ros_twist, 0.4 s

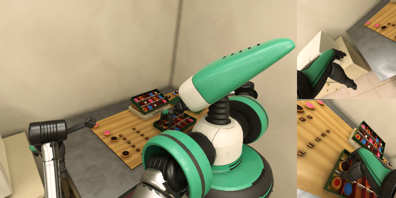R 457 -212 55, 0 0 -100, 100 6 0, 23, tips 15 22 125, 15 73 126, 6 45 62, -10 43 56, -22 42 51. L 334 428 247, 0 0 -100, -100 0 0, 96, tips 15 12 123, 21 -106 124, 4 -106 125, -13 -107 122, -28 -104 102. Base. Camera -135 485 689, 66 -60 -45, -65 -76 6

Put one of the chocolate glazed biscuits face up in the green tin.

right_twist: {linear: {x: 0.000, y: 0.000, z: 0.000}, angular: {x: 0.00, y: 0.00, z: 0.00}}
right_gripper: {position: 0.027}
right_thumb: {thumb_x: 0.000, thumb_y: -0.013, thumb_z: 0.001}
right_index: {index_x: 0.000, index_y: 0.012, index_z: 0.001}
right_middle: {middle_x: 0.000, middle_y: 0.000, middle_z: 0.000}
right_ring: {ring_x: 0.000, ring_y: -0.005, ring_z: 0.000}
right_little: {little_x: 0.000, little_y: 0.000, little_z: 0.000}
left_twist: {linear: {x: 0.000, y: 0.000, z: 0.000}, angular: {x: 0.00, y: 0.00, z: 0.00}}
left_gripper: {position: 0.096}
left_thumb: {thumb_x: 0.000, thumb_y: 0.000, thumb_z: 0.000}
left_index: {index_x: 0.000, index_y: 0.000, index_z: 0.000}
left_middle: {middle_x: 0.000, middle_y: 0.000, middle_z: 0.000}
left_ring: {ring_x: 0.000, ring_y: 0.000, ring_z: 0.000}
left_little: {little_x: 0.000, little_y: 0.000, little_z: 0.000}
cmd_vel: {linear: {x: 0.000, y: 0.000}, angular: {z: 0.000}}
